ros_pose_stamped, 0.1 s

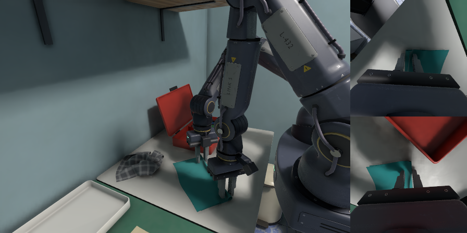R 431 20 18, 0 0 -100, -71 -70 0, 20. L 296 156 18, 0 0 -100, 71 71 0, 20. Base. Camera 190 631 451, 47 -81 -36, -87 -49 -4
right_pose: {position: {x: 0.4314, y: 0.0204, z: 0.0175}, orientation: {x: 0.922, y: -0.387, z: 0.002, w: 0.001}}
right_gripper: {position: 0.0201}
left_pose: {position: {x: 0.2964, y: 0.1560, z: 0.0175}, orientation: {x: 0.382, y: 0.924, z: -0.002, w: 0.000}}
left_gripper: {position: 0.0201}
base: {forward: 0.0000, left: 0.0000, turn_left: 0.000}

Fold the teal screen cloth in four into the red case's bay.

right_pose: {position: {x: 0.4203, y: 0.0099, z: 0.0188}, orientation: {x: 0.922, y: -0.387, z: 0.002, w: 0.001}}
left_pose: {position: {x: 0.2853, y: 0.1446, z: 0.0189}, orientation: {x: 0.382, y: 0.924, z: -0.002, w: 0.000}}
base: {forward: 0.0000, left: -0.0001, turn_left: 0.000}
